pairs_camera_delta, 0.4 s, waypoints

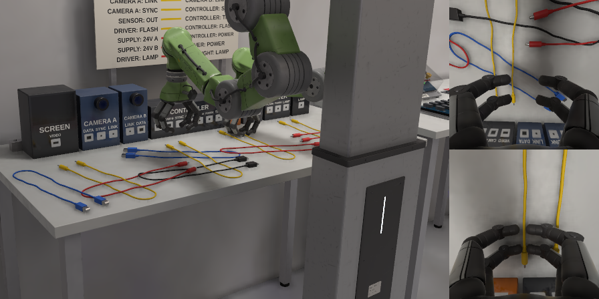R 57 -48 1980, -3 95 30, -81 16 -57, 8, tips 18 -14 131, 18 10 131, -18 11 131, -18 -11 131. L -138 -54 1696, -2 95 30, -81 16 -57, 40, tips 18 28 130, 18 -27 130, -18 -27 130, -18 27 130. Base. Camera 551, 2 -95 -30

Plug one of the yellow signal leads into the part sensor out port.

R: position x=+1 y=+2 z=+0 rotation rx=-0.1 ry=+0.0 rz=-0.1 grip=-8 thumb thumb_x=+0 thumb_y=+7 thumb_z=+0 index index_x=+0 index_y=-8 index_z=+0 middle middle_x=+0 middle_y=+0 middle_z=+0 ring ring_x=+0 ring_y=+0 ring_z=+0 | L: position x=+0 y=+0 z=+1 grip=+1 thumb thumb_x=+0 thumb_y=+0 thumb_z=+0 index index_x=+0 index_y=+0 index_z=+0 middle middle_x=+0 middle_y=+0 middle_z=+0 ring ring_x=+0 ring_y=+0 ring_z=+0 | base forward=+0 left=+0 turn_left=+0.0
